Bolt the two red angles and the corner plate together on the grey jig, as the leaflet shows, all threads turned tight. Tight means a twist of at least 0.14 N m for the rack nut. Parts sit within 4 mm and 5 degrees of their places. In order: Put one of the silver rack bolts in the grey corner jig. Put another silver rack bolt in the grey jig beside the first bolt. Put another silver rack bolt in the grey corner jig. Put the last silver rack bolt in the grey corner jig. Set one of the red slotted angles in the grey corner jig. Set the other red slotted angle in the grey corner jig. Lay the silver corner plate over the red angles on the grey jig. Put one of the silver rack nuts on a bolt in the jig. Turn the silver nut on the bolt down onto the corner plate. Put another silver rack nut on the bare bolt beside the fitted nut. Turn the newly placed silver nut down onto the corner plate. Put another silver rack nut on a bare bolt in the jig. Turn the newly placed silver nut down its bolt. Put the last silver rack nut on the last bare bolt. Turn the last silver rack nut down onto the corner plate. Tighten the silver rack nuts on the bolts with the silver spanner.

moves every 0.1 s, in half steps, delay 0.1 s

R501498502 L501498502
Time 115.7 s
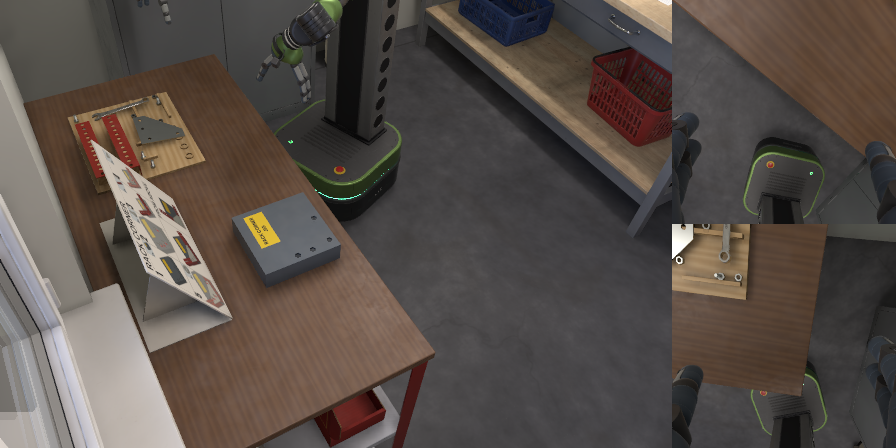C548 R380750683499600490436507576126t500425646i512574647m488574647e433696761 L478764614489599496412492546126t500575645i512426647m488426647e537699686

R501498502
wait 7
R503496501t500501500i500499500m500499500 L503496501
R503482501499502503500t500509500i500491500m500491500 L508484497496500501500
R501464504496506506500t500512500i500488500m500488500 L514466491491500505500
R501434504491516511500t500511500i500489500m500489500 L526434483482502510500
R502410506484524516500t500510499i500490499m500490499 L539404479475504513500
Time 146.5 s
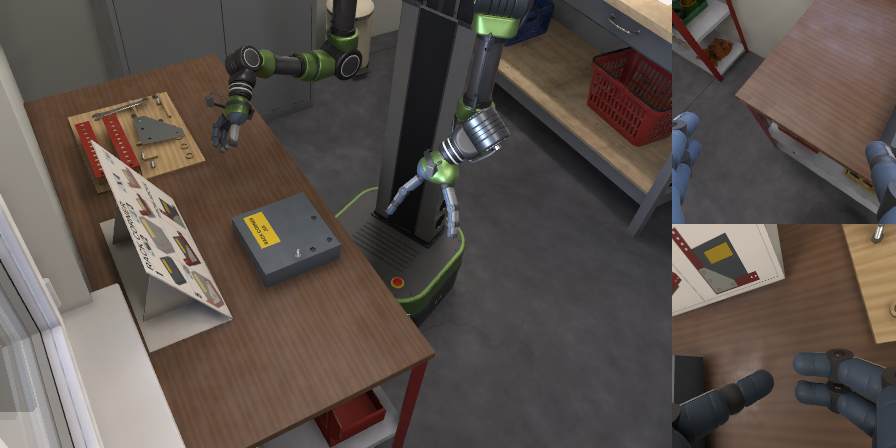C548 R438779565462582457462528588013t500484629i512515631m488514630e519765652 L560753481473577441415511552126t500575645i512426647m488426647e602764569

R410500629511526507500
R410498629514526504500
R410498629518524498500
R410498629524524490500
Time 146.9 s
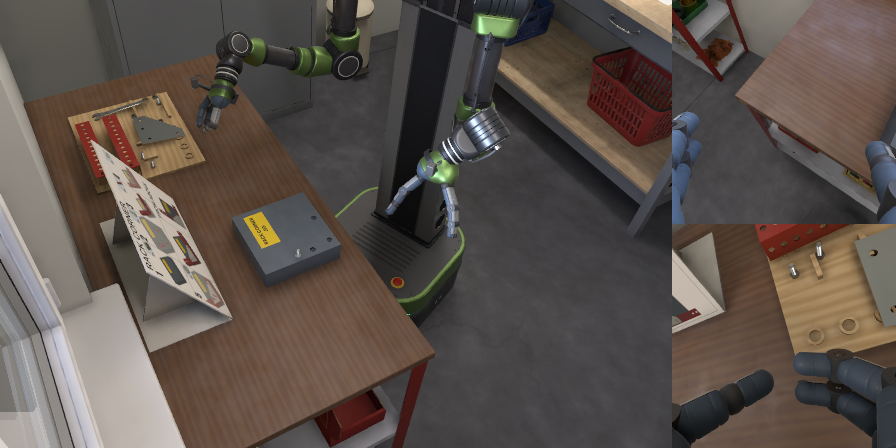C548 R424779584454582466473523593013t500484629i512515631m488514630e519765652 L560753481473577441415511552126t500575645i512426647m488426647e602764569

R409498627528524482500
R409496625531524473500
R410496622533522466500
R410496622532522462500
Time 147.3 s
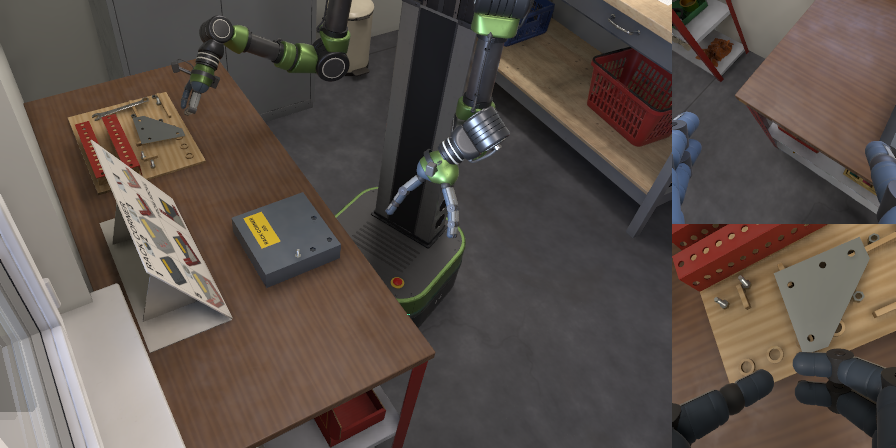C548 R411779601456588480484514598013t500484629i512515631m488514630e508764650 L560753481473577441415511552126t500575645i512426647m488426647e602764569

R412498622531520460500
R411502624529520459500
R411510624524518458500
R417530618518516465500
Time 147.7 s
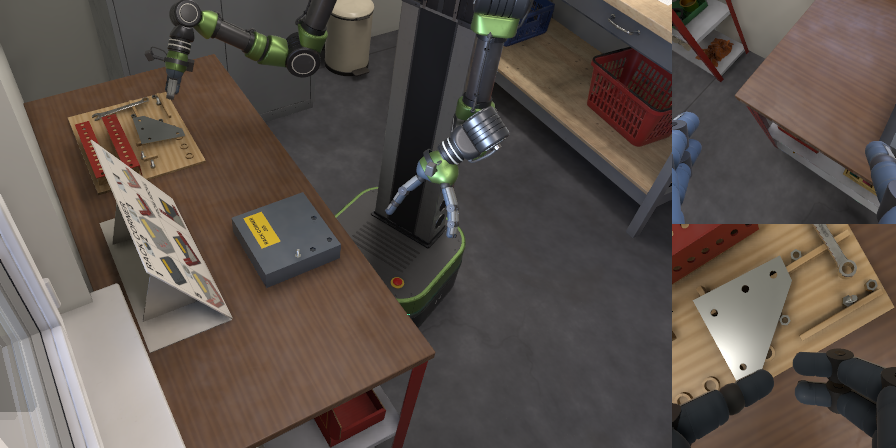C548 R396780622475597501497498600013t500484629i512515631m488514630e488760648 L560753481473577441415511552126t500575645i512426647m488426647e602764569

R425550605513514470500
R447562576508510480500
R470560548
R489542523503504497500
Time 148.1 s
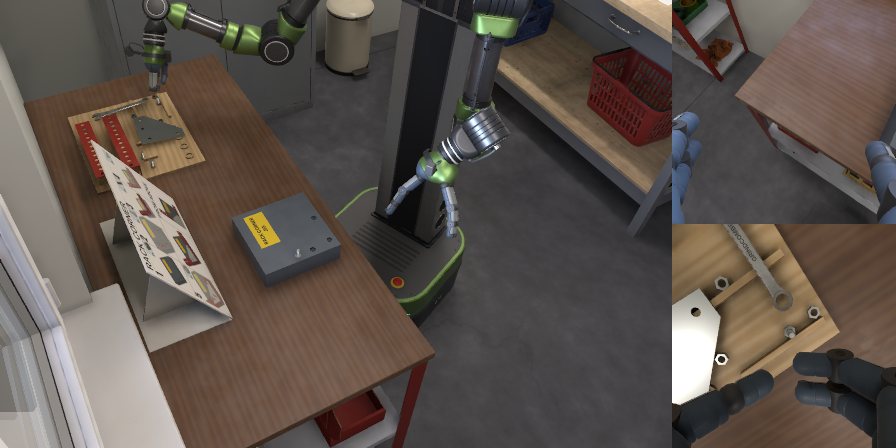C548 R384786638493599511504489599013t500484629i512515631m488514630e472752651 L560752481473577441415511552126t500575645i512426647m488426647e602764569

hold
hold
hold
hold
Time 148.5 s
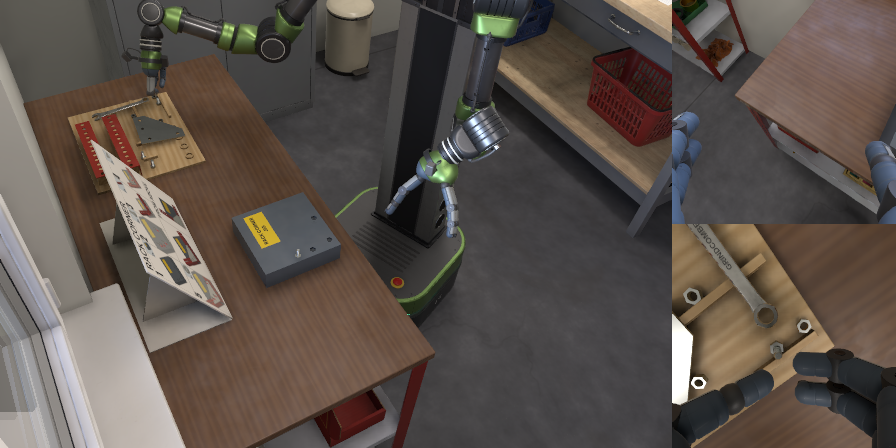C548 R382791641495599512506488599013t500484629i512515631m488514630e470752652 L560753481474577441415511552126t500575645i512426647m488426647e602764569

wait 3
R504498499
hold
hold
R504508499500494500500
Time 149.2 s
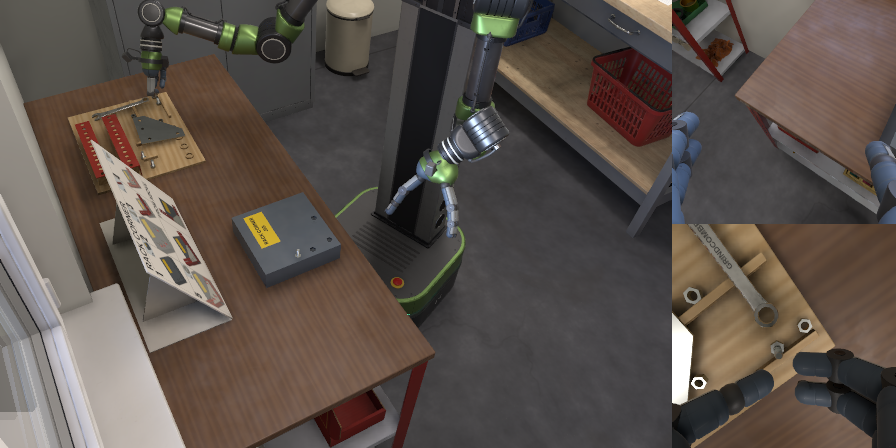C548 R382791641495599512506488599013t500484629i512515631m488514630e471752652 L560753481474577441415511552126t500575645i512426647m488426647e602764569

R504520499500490500500
R504534499500488500500
R504542501500488500500
R504544501
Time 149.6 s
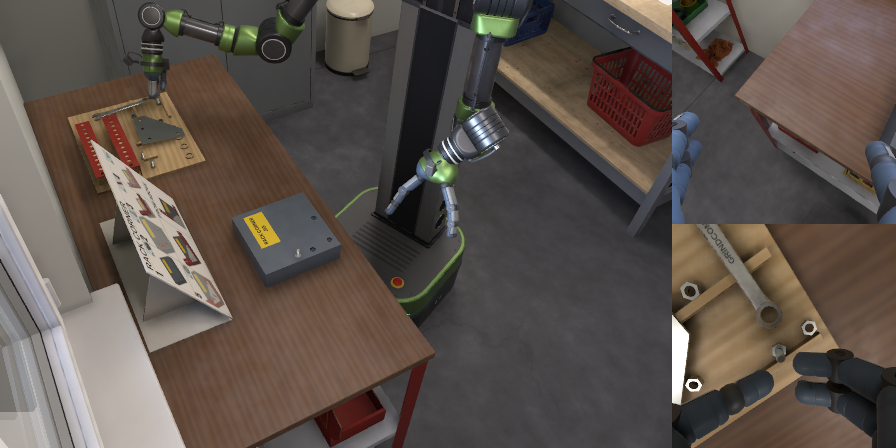C548 R383795641495599512501488599013t500484629i512515631m488514630e471752652 L560753481474577441415511552126t500575645i512426647m488426647e602764569

R504538501
R503526501
hold
hold
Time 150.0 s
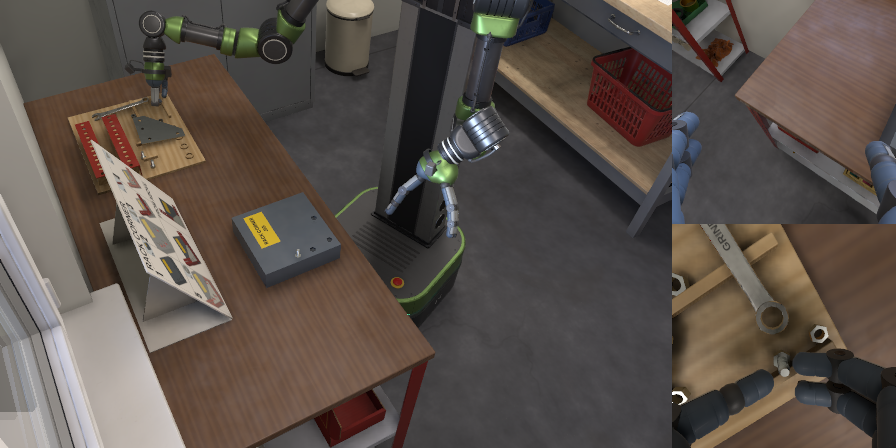C548 R383800641494599512498488599013t500484629i512515631m488514630e472752652 L560753481474577441415511552126t500575645i512426647m488426647e602764569

hold
hold
Rt500504500i500495500m500495500
hold
Rt500504500i500495500m500495500
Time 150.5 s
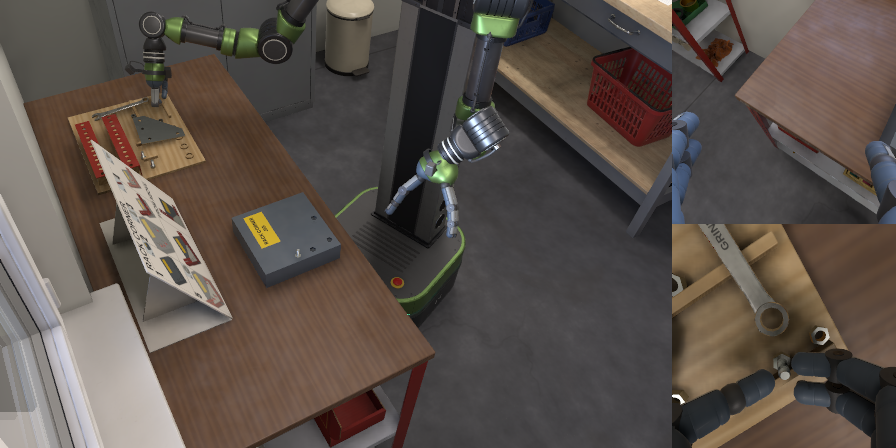C548 R383801641494599512498488599009t500486629i512513631m488513630e472752652 L560753481474577441415511552126t500575645i512426647m488426647e602764569

Rt500504500i500495500m500495500
Rt500504500i500495500m500495500
Rt500504500i500495500m500495500
Rt500501499i500499498m500500499
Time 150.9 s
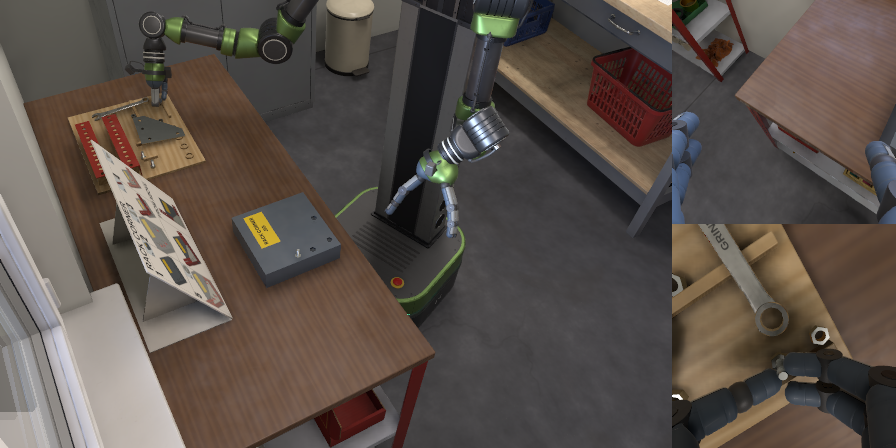C548 R383801641494599512498488599000t500490629i512508631m488507631e472752652 L560753481474577441415511552126t500575645i512426647m488426647e602764569

Rt500501498i500498498m500501499
hold
Rt500503499i500496499m500498500
hold
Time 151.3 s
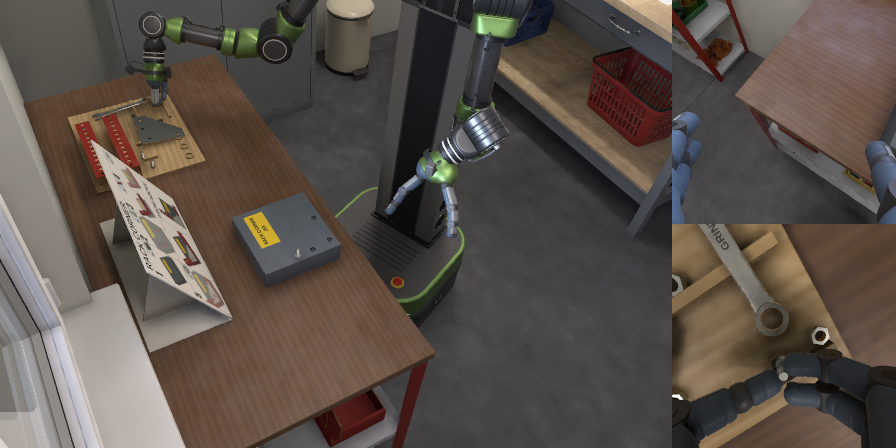C548 R383801641494599512498488599000t500490628i512508631m488507630e472752652 L560753481474577441415511552126t500575645i512426647m488426647e602764569

hold
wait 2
R502486499
R504472499
R510444492499496504500
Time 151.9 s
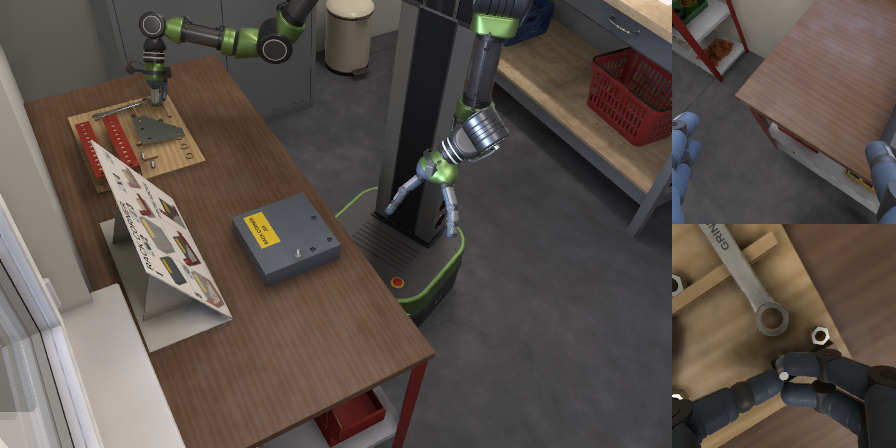C548 R383801641494599512498488599000t500491629i512508631m488504630e472752652 L560753481474577441415511552126t500575645i512426647m488426647e602764569

R519420481498492507500
R542412455494486515500
R562416427490482522500
R582440405487478530500
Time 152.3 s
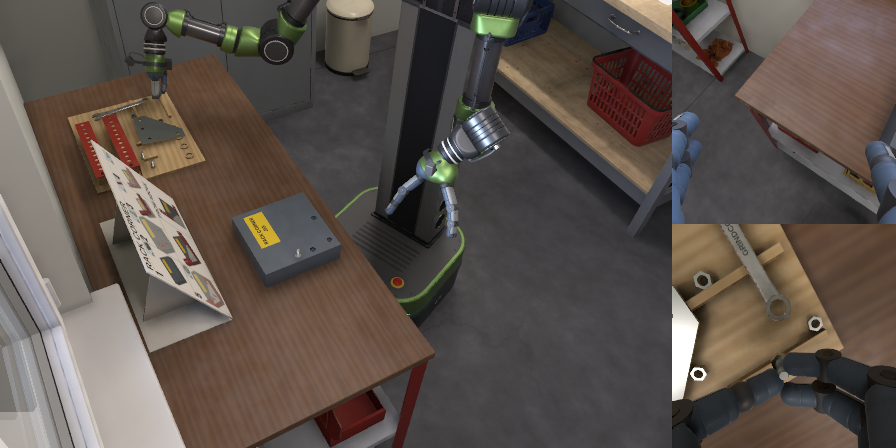C548 R385791639491599511496489599000t500491629i512508631m488504630e473753651 L560752481474577441415511552126t500575645i512426647m488426647e602764569

R593460393484476535500
R596480390481474538500
R597492392479472539500
R593498393477470537500
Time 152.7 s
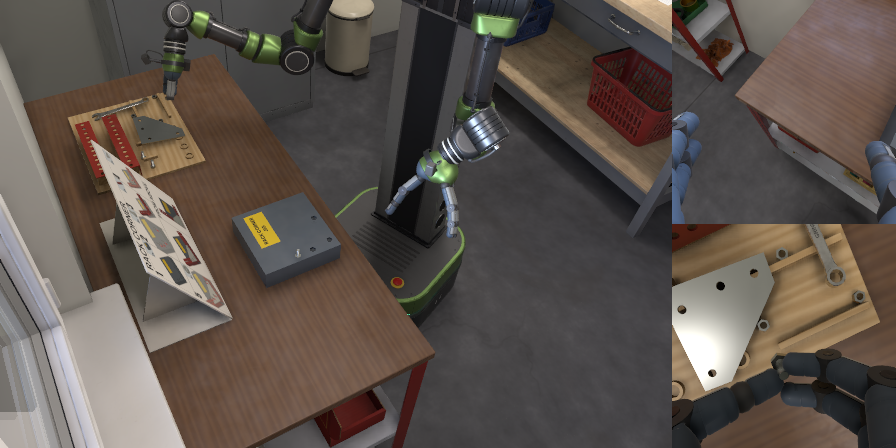C548 R397784623474596502485494599000t500491629i512508631m488504630e489760649 L560753481474577441415511552126t500575645i512426647m488426647e602764569

R593500393475468538500
R595500391475468533500
R598500388476466529500
R599500385480466521500i500496497
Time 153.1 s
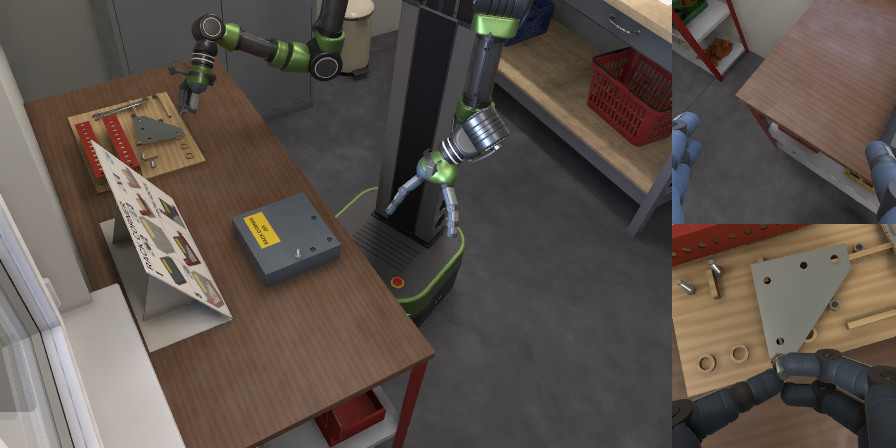C548 R409783609458590487472501596000t500491629i512508631m488504630e508764650 L560753481474577441415511552126t500575645i512426647m488426647e602764569

R598500383484464514500
R598498381488464508500
R595498380492462503500
R597500379496462499500
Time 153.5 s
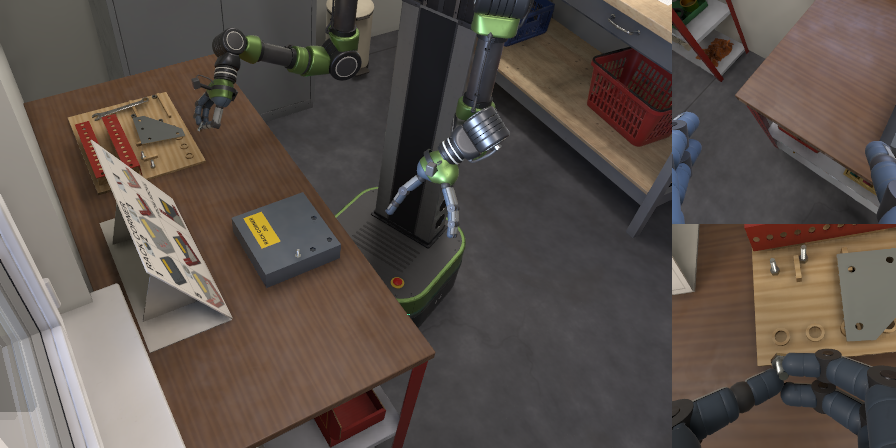C548 R425783588452582469453506588000t500491629i512508631m488504630e519765652 L560753481474577441415511552126t500575645i512426647m488426647e602764569

R597500379497462499500
R597500379497462499500
R596498382499462498500
R595498380499462498500
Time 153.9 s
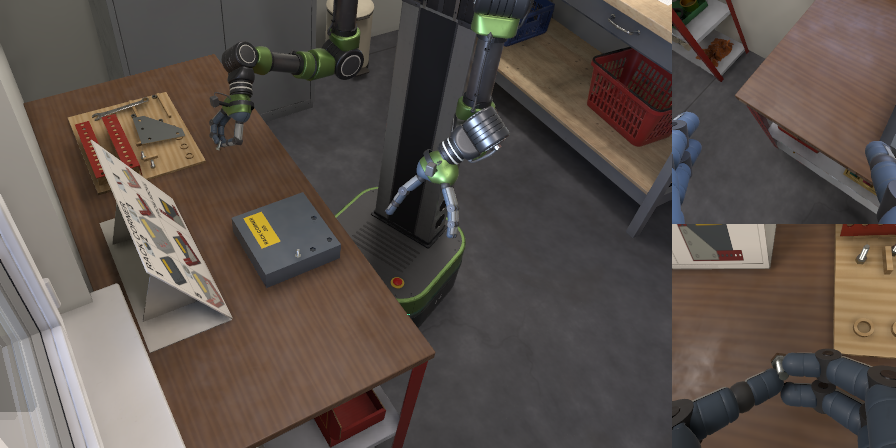C548 R440784570459582459437507577000t500491629i512508631m488504630e520765653 L560753481474577441415511552126t500575645i512426647m488426647e602764569

R595498380499464498500
R597498379503464497500
R596498378509466495500
R596498378517466494500
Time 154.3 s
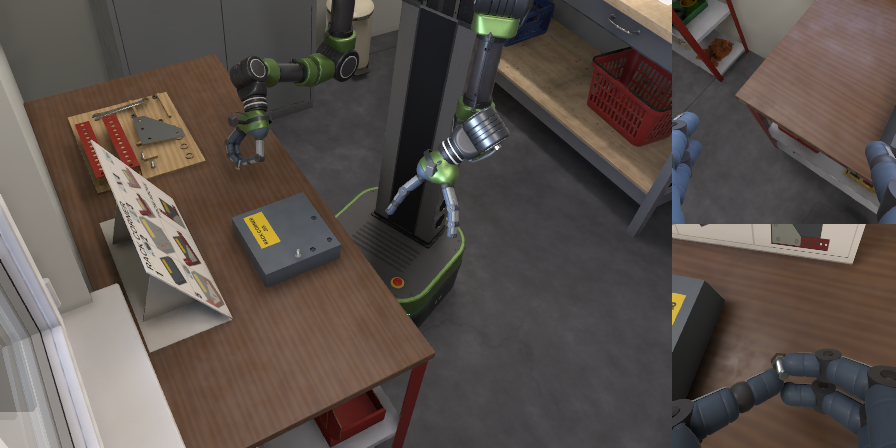C548 R452784554467582453425508566000t500491629i512508631m488504630e516765649 L560753481474577441415511552126t500575645i512426647m488426647e602764569

R596498378527468493500
R596496378535470493500
R595496378542472493500
R595496378545474496500
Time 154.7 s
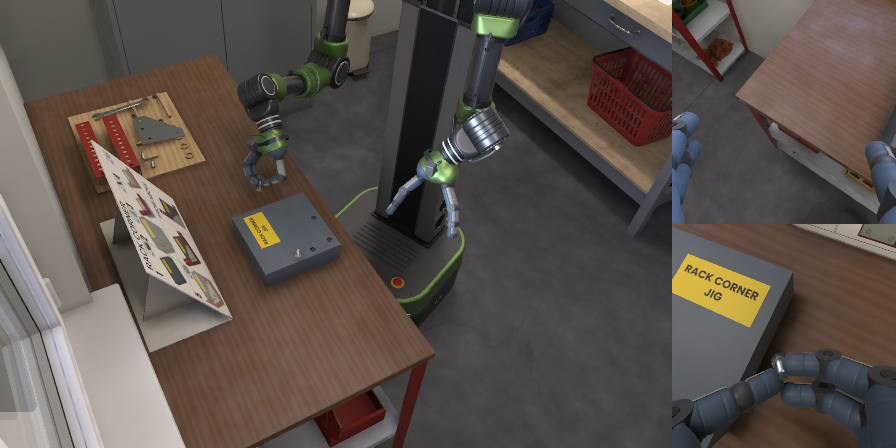C548 R469784533478588458414503551000t500491629i512508631m488504630e508763635 L560753481474577441415511552126t500575645i512426647m488426647e602764569

R595496378547476497500
R596494378546478499500
R598496375542480501500
R597500379536480501500
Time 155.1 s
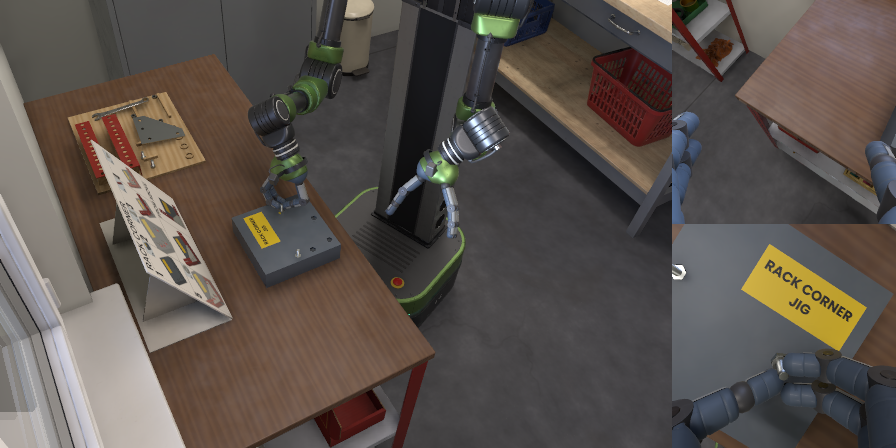C548 R483784514484596479408494539000t500491629i512508631m488504630e504754611 L560753480474577441415511552126t500575645i512426647m488426647e602764569

R593506385528482503500
R575514410520486502500
R555518436511490503500
R531516467504494501500
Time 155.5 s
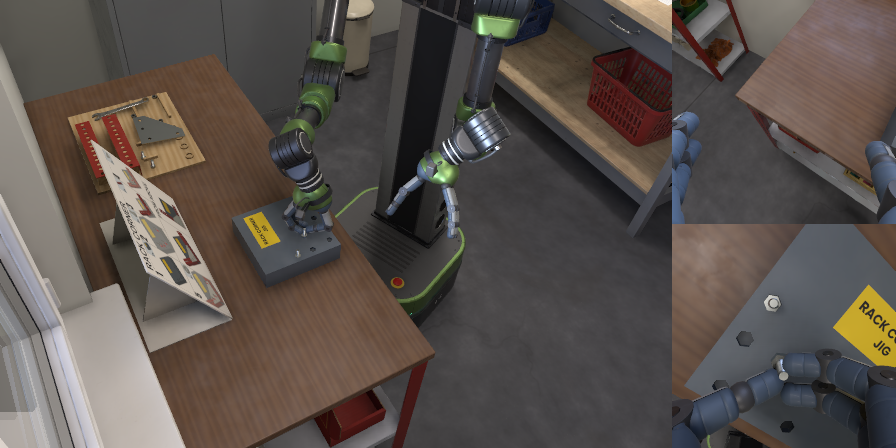C548 R497785497484599494405486528000t500491629i512508631m488504630e506740589 L560753480474577441415511552126t500575645i512426647m488426647e602764569

hold
R505504496
hold
R501500502
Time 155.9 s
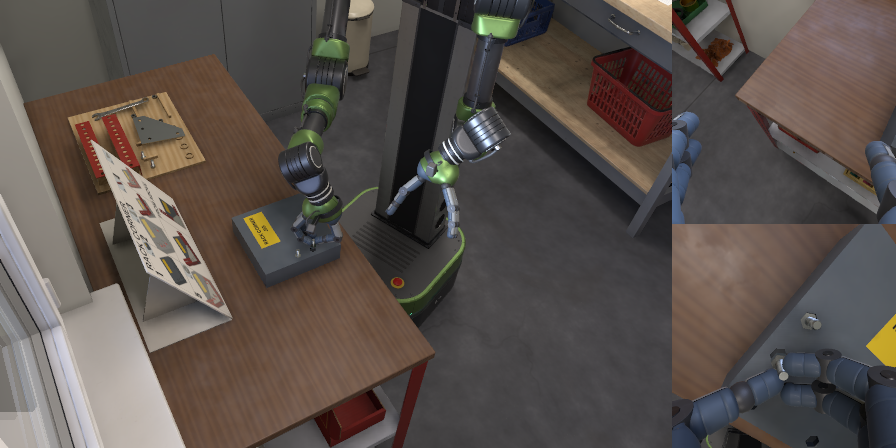C548 R501787492484599496404485525000t500491629i512508631m488504630e508735584 L560753481473577441415511552126t500575645i512426647m488426647e602764569

hold
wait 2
R497498505
hold
R497498505
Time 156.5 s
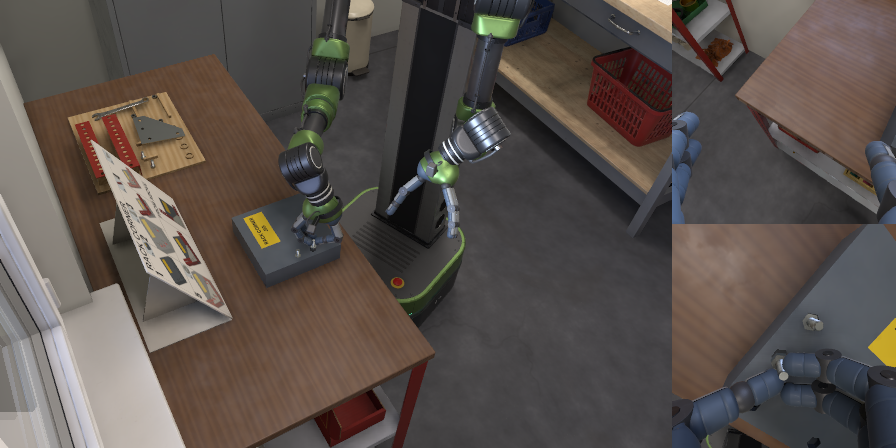C548 R501787492484599496404485525000t500491629i512508631m488504630e508735584 L560753480473577441415511552126t500575645i512426647m488426647e602764569

hold
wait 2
R499502504500502500500
R499504504
R499508504
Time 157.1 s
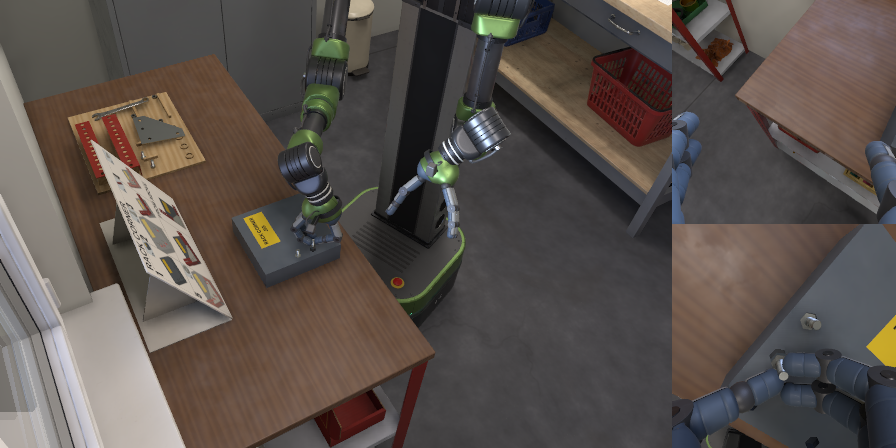C548 R501787492484599496404485525000t500491629i512508631m488504630e508735584 L560753480473577441415511552126t500575645i512426647m488426647e602764569

R501508502
R501508502
R501508502
R501506502
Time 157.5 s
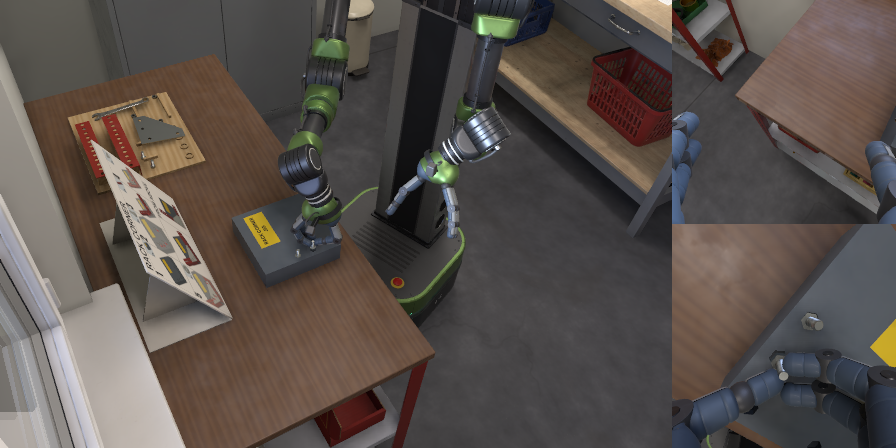C548 R501789492484599496405485526000t500491629i512508631m488504630e508735584 L560753480473577441415511552126t500575645i512426647m488426647e602764569

R499506504
R499506504
hold
R499504503
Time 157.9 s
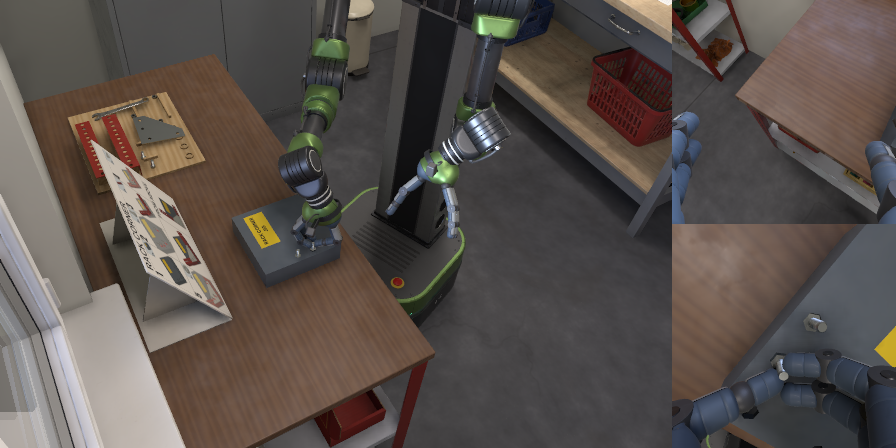C548 R501790492484599496405485526000t500491629i512508631m488504630e508735585 L560753480473577441415511552126t500575645i512426647m488426647e602764569

hold
R501502502
hold
hold
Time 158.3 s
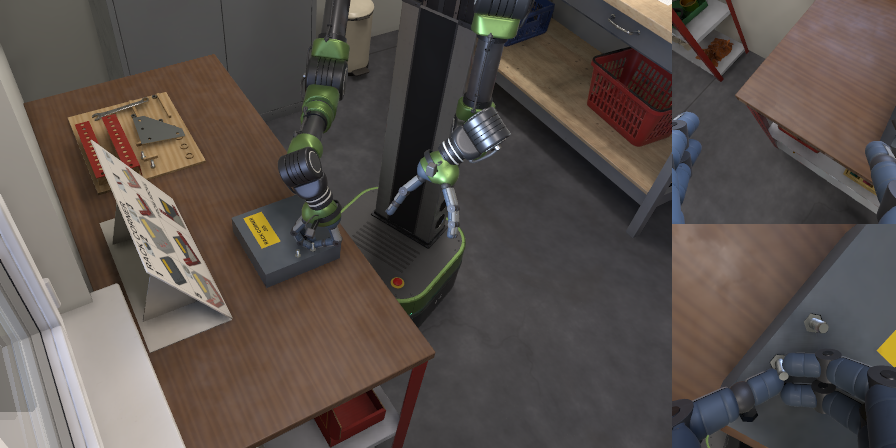C548 R501791492484599496405485526000t500491629i512508631m488504630e508735585 L560753480473577441415511552126t500575645i512426647m488426647e602764569

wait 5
Rt500501500i500498499
Rt500499500i500499500
Rt500498500i500501500m500502500
Rt500497500i500503500m500503500
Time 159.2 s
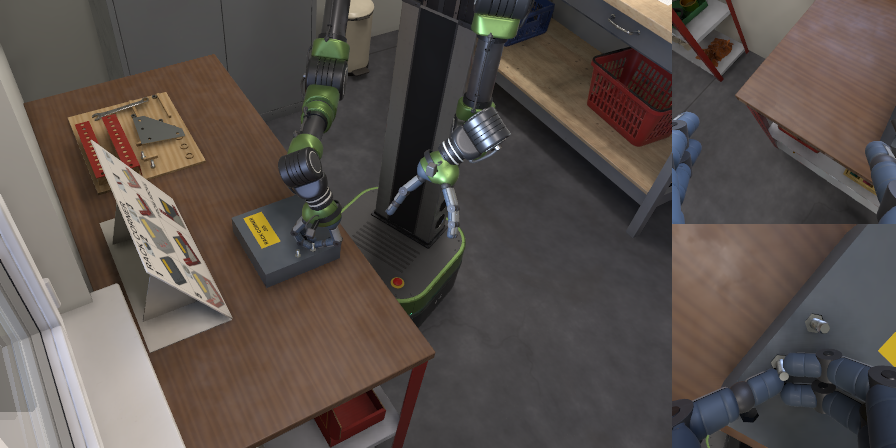C548 R501791492484599496405485526000t500491629i512508631m488504630e508735585 L560753480473577441415511552126t500575645i512426647m488426647e602764569

Rt500496500i500504500m500505500
Rt500494500i500506499m500509500
Rt500496501i500505500m500508501
Rt500498500i500503500
